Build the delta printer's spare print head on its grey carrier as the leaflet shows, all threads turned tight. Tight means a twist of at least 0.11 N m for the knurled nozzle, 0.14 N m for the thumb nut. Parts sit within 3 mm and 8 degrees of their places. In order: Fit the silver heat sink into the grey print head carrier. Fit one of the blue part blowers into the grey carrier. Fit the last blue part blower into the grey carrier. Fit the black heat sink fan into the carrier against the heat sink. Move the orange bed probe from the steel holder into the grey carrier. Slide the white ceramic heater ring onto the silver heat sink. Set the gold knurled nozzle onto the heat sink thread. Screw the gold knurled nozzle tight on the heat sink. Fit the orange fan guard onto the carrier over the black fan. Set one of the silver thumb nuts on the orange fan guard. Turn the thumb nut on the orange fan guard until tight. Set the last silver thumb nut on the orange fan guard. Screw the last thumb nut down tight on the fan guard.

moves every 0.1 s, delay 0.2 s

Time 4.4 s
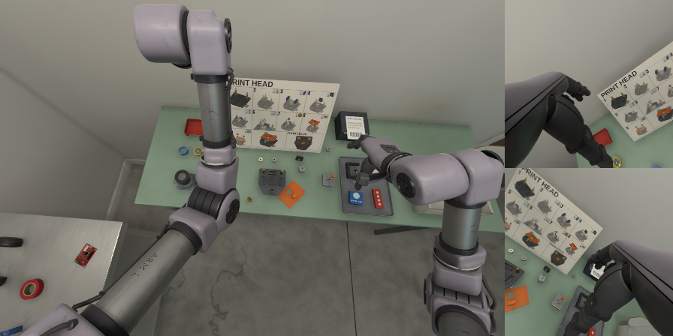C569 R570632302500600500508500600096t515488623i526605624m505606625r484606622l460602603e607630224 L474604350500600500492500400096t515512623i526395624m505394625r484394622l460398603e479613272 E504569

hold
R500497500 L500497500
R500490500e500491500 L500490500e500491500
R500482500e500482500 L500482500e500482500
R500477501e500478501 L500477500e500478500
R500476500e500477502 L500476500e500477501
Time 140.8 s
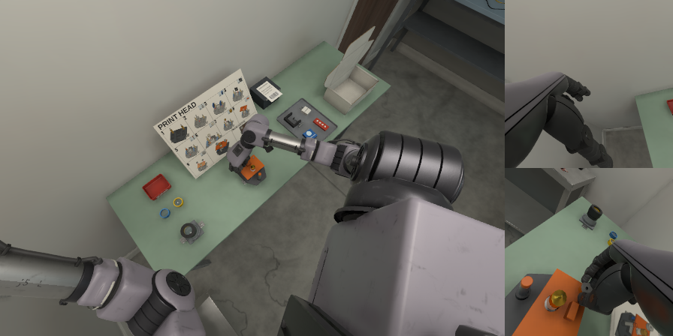C568 R489709336501600500411501454014t515531624i522560625m505559626r488541559l473538553e576642311 L383605251500600500591500459096t515512623i526395624m505394625r484394622l460398603e458614230 E434568

R500500500501557500500r500501498
R500500500501557500500
R500501500501556500500
R500500500501557500500
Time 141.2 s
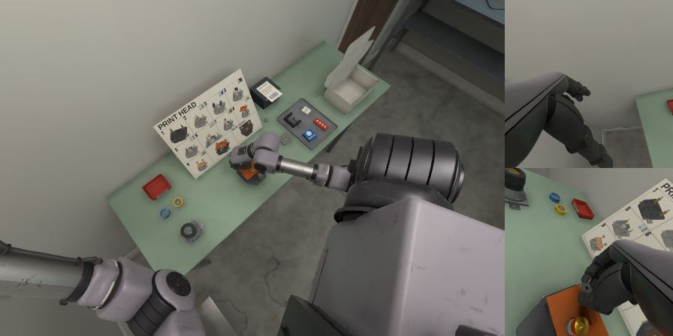C568 R489709336501600499406501535014t515531624i522560625m505559625r488542556l472539551e580647289 L383605251500600500591500459096t515512623i526395624m505394625r484394622l460398603e458614230 E434568

R500500500501556499500
R499500500501558499500
R499500500501554499500
R499500500502534499500
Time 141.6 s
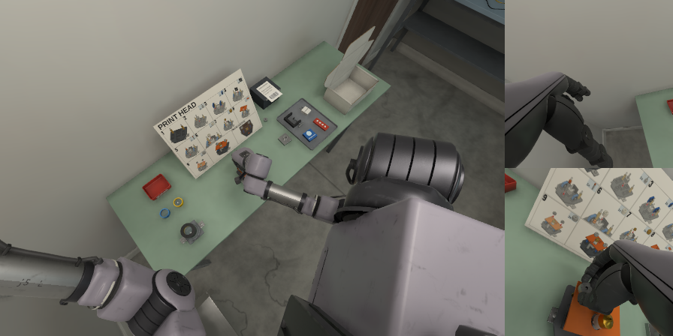C568 R488709337499600498464501593014t515531624i522560625m505559625r488542556l472539551e566652270 L383605251500600500591500459096t515512623i526395624m505394625r484394622l460398603e458614230 E434568

R500500500501513499500
hold
Rt502514496i499493498m500492497r500501500l500501499
Rt501509498i500496499m500495498
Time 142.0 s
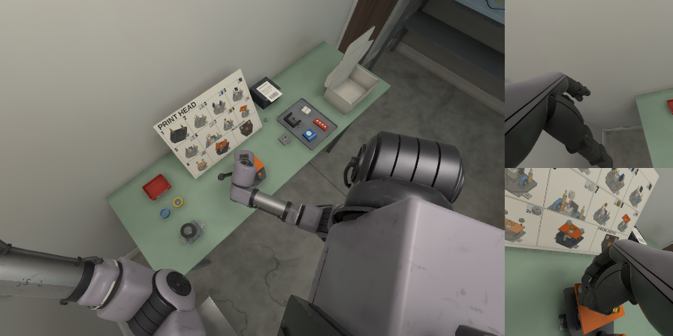C568 R488709337499600499493501600014t515531624i522560625m505559625r488542556l472539551e559653268 L383605251500600500591500459096t515512623i526395624m505394625r484394622l460398603e458614230 E434568

R500500500500503500500t500503499i500498499m500498499r500500499l500500501
R500500500500506500500t500499500i500500499m500500499r500499500l500499501
R500500500500505499500i500501500m500501500
R500500500500503499500i500501500
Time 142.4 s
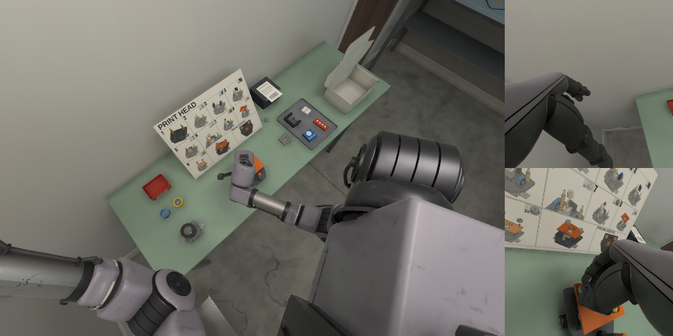C568 R488709337499600500498500600016t515529624i522561625m505560625r488543555l472540552e558653267 L383605251500600500591500459096t515512623i526395624m505394625r484394622l460398603e458614230 E434568

R500499500t500499500i500501500m500501500
R500498500500497500500t500497500i500503500m500503500
R500497499500479500500t500495500i500505501m500507500r500499503l500499502
R500496499500460500500t500497500r500499505l500499504
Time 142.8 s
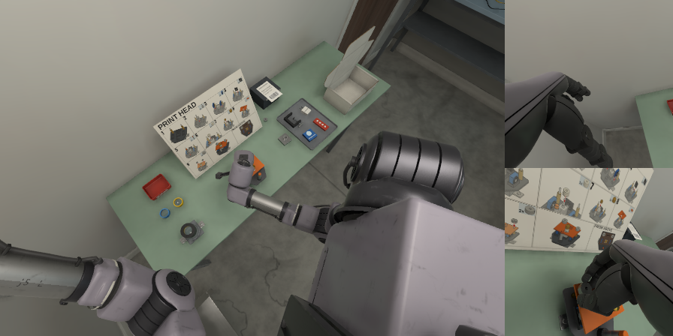C568 R488708337500600500499500600020t515528624i522563625m505562625r488542556l472539552e557653267 L383605251500600500591500459096t515512623i526395624m505394625r484394622l460398603e458614230 E434568

R501496500500452500500t501500500i500503500r500499508l500499505
R501496501500449501500t500501500l500499505
R500497500500449501500t500501500i500501500r500499505
R501498499500450501500l500500502
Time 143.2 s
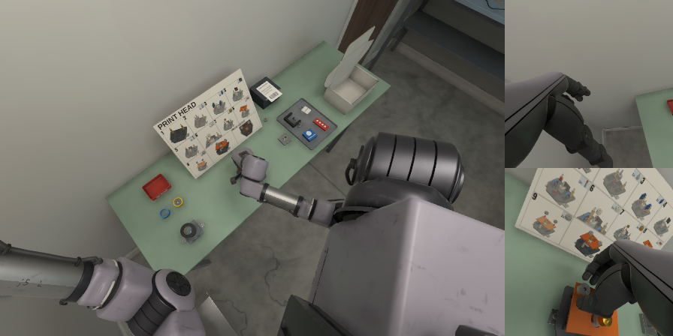C568 R488707336501600500437501578027t515525624i522567625m505568626r489541563l473538557e572651275 L383605251500600500591500459096t515512623i526395624m505394625r484394622l460398603e458614230 E434568

R500499500499450501500l500500501
R501500500499450500500l500500501
R500499501499450500500
R500499500499449501500
